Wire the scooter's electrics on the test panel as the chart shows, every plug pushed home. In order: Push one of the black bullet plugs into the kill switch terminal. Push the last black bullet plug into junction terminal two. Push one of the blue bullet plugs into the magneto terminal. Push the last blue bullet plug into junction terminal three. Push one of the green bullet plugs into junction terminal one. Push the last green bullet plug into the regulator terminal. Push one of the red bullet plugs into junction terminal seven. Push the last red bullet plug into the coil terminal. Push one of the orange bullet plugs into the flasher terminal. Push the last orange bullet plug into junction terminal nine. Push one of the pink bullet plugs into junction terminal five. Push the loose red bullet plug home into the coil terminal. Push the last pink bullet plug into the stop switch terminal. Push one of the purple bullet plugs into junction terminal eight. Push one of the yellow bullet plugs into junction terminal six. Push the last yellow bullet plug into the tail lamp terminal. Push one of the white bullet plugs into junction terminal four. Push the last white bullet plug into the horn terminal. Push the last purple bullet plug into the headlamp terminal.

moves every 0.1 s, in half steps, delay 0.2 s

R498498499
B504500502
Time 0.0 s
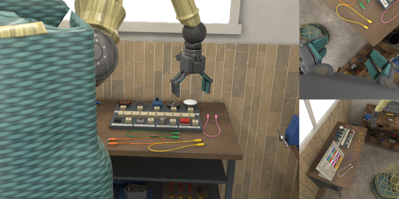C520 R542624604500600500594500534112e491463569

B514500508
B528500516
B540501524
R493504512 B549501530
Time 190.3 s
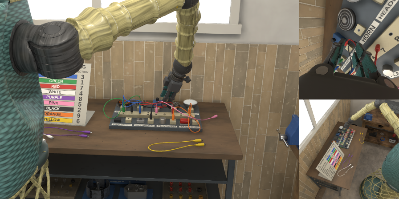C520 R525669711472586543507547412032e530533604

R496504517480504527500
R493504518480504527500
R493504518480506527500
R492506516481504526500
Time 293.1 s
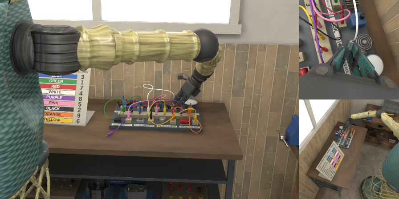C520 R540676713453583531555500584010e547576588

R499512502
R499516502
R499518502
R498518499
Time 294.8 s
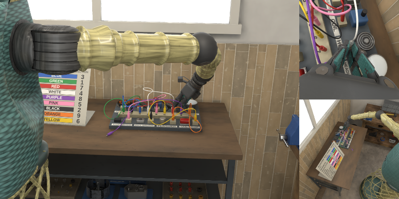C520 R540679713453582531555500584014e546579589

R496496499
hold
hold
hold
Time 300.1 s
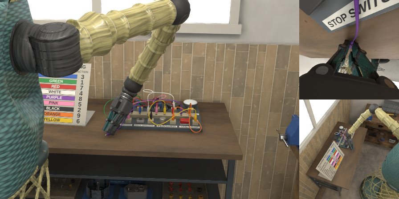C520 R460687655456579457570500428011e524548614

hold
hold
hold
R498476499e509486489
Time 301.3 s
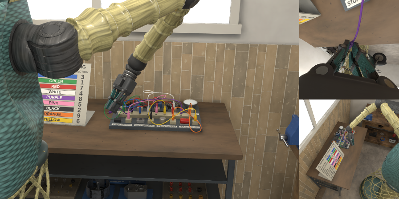C520 R464658657453580463574514434011e533531600

R590466554540478521500
R588486553538480516500
R584496549538482514500e534546463
R579500545535484511500e528542466
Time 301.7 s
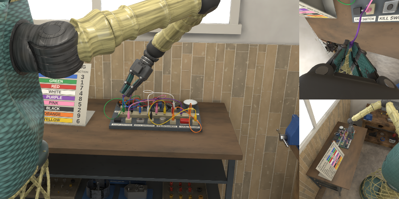C520 R481645667444579476579542456011e546535585

R575502542533486507500e522536474
R566500540532486506500
R559500536530488504500
R551500532527490502500
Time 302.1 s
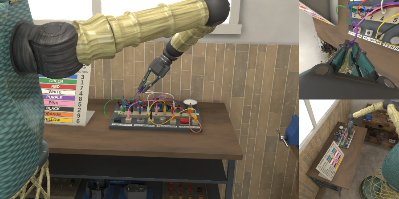C520 R499645677439579489579558480011e552543578

R548500530524490502500
R545500527523492501500
R540500523521492500500
R535498521517494498500
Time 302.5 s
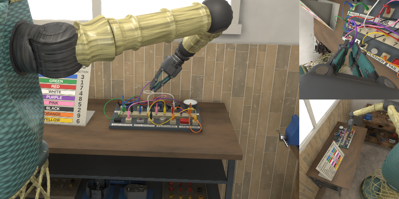C520 R511645684438578500578562499011e554548575

R527500517514494499500
R515500510
hold
hold
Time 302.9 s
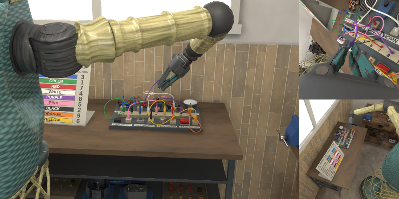C520 R519645688438578507578561512011e555551575

hold
hold
R521498512512496502500
R547500529523492501500
R575502544535488498500
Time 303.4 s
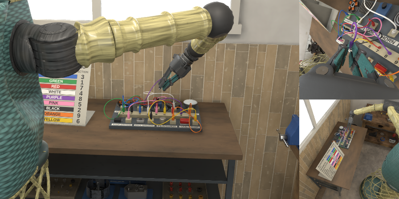C520 R520645689438578507578561513011e555551574

R594502556546484494500e504548498
R605508562551484488500e501550506
R603518560553486484500
R590542554552486478500
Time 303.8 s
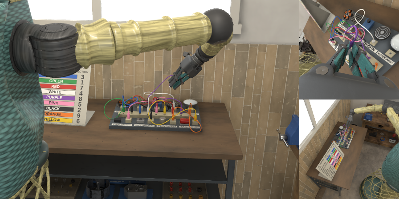C520 R535645698437575520576554535011e555558575

R574572546549486473500
R550598531547488469500
R528608516543490468500
R512590505526494478500
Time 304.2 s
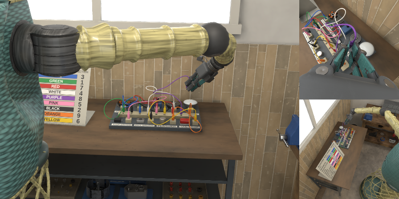C520 R555654709444573540576525560011e553570579

R503558500511498491500
R497528500
hold
R496498499
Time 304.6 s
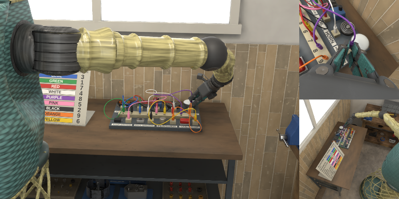C520 R560673712453572551574501567011e552580578

hold
hold
hold
R498508499
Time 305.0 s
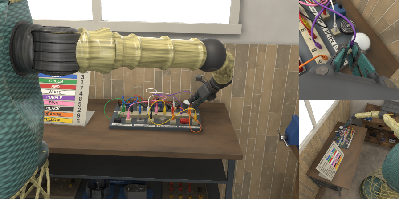C520 R559674711453572552574500567011e552581578

R497514497501500498500
R497516497
R498514499
hold
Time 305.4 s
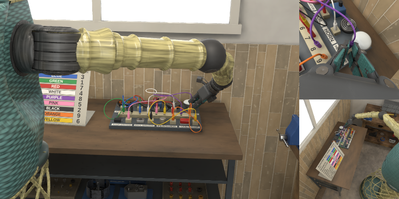C520 R560676711453572552574500567011e552582579

R497502500
hold
hold
hold
R500500497
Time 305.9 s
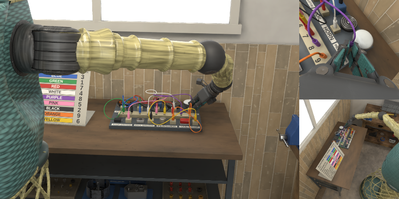C520 R560678711454572552574500567011e552583579

R502502494
R502504494e501508496
R501508496498500499500e498508499
R500512497e497508503
R500514497
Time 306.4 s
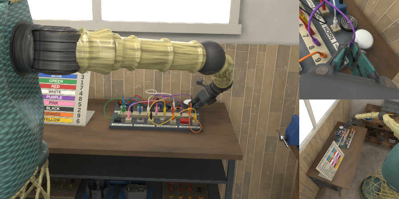C520 R560678711453571552574500567011e552584578

R500514497
R500516497
hold
hold
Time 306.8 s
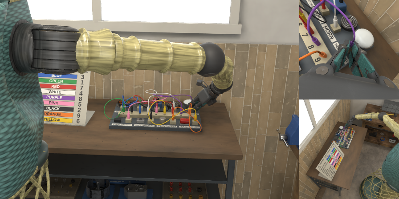C520 R560679711453571553574499567010e552585578

R501516498
R501520498
hold
hold
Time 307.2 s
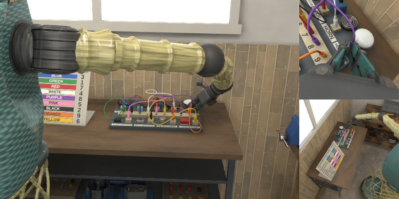C520 R560680711453570553574499567010e551586578

R500520497
R500522497
hold
hold
R500518497490500494500
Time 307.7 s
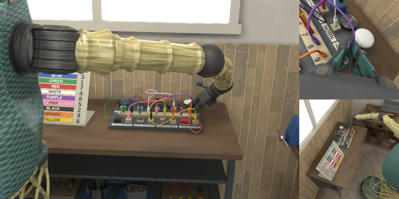C520 R560680711453570553574499567011e551586578

R500516497486500488500
R498516499485500487500
R498514499486500488500
hold
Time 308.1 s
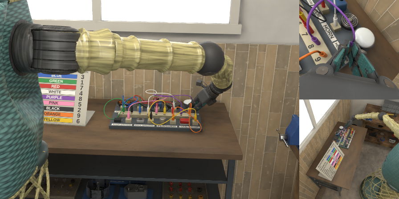C520 R560680711455573551575499567011e551584579

hold
hold
hold
R501504496
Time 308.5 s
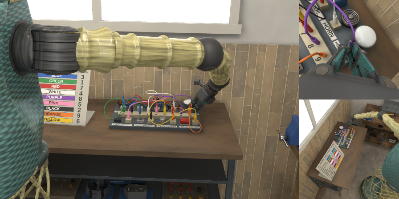C520 R560680711459578547575499567010e551581581

R501500496497500497511
hold
hold
hold
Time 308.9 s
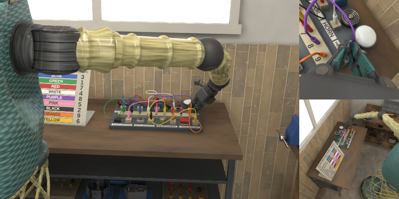C520 R560681710459578547575499566017e551581581

hold
R499498502
hold
hold
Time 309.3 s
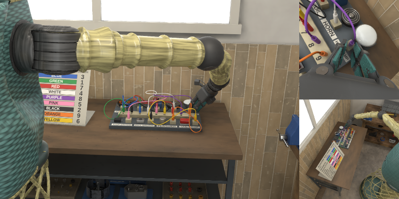C520 R560680710459579546575499566022e551580581

hold
R504474493
R510444485
R515414473506504499500
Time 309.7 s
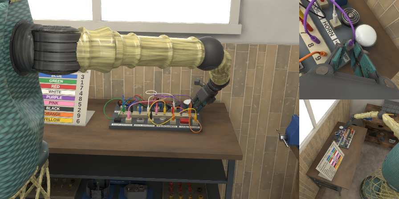C520 R560680710459579546575500567022e551580581

R513402466513510500500
R507412464526522501500
R497432466537532502540
R490444465539540504540
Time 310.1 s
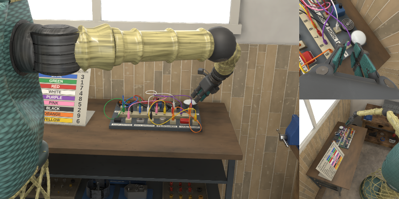C520 R563662705463575554579494561022e558570570

R485446464535544505540
R482460472523534506540e518484432
R480476480513520506540
R481484489507514504537
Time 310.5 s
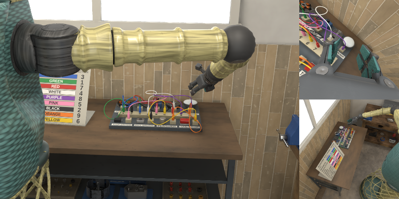C520 R561650697482557580593484533068e566564545

R479484490506514502500
R479482488506514502500
R482484485506514502500
R483486486503514503500
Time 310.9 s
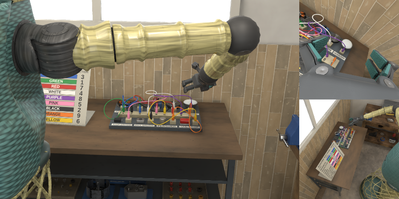C520 R558647694490551585597485520112e566556542

R477486484502518504500e490448515
R470486477501522506500e487444515
R465488473501526506500e486446517
R465488470499528507500e486452517
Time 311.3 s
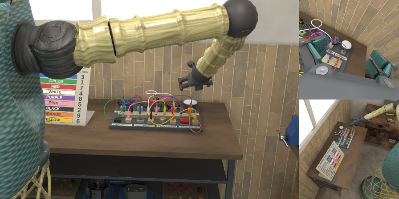C520 R554643690500548588599488507112e565544544

R453490466495534509500e474432538
R434494458487542513500e450400573
R420496452477544515500e430382590
R413496451469540516500e412374596
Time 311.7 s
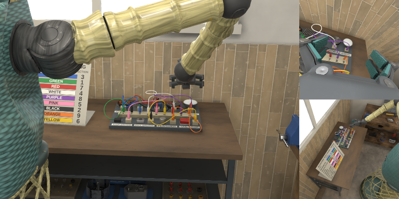C520 R545641683517550585599494484112e561531549

R415494452463536516500e399378596
R421494457463530516500e393386588
R430496462463524519500e389398577
R442498467466518519500e399416561
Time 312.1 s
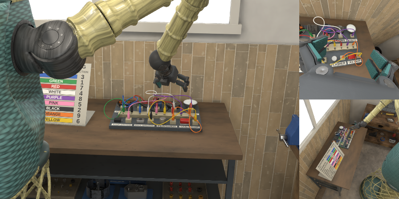C520 R529640672531570564590499457112e544506567

R457500474473512517500
R469500484481508513500
hold
R487500503
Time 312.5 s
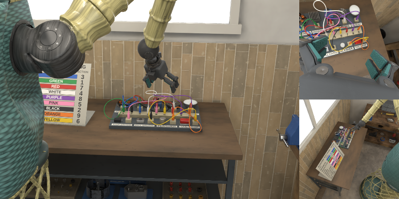C520 R518639665529585545584500446112e525489579

hold
hold
R500500500
hold
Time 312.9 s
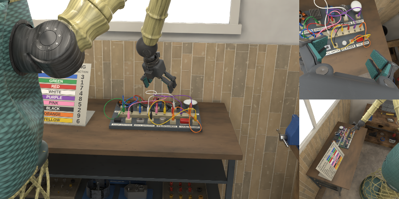C520 R516639665528586542584500445112e520486582

hold
hold
hold
hold
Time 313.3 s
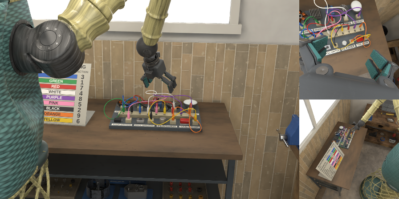C520 R516639665528586542584500445112e520486582

hold
hold
hold
hold
hold
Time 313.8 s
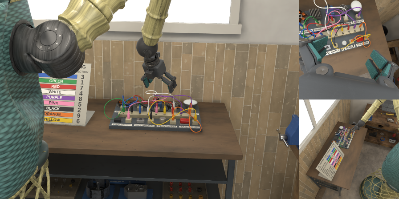C520 R516639665528586542584500445112e520486582

hold
hold
hold
hold
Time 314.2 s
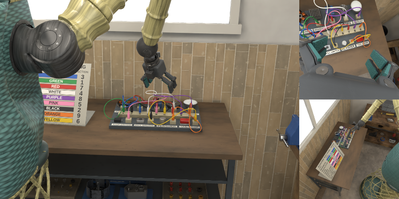C520 R516639665528586542584500445112e520486582

done
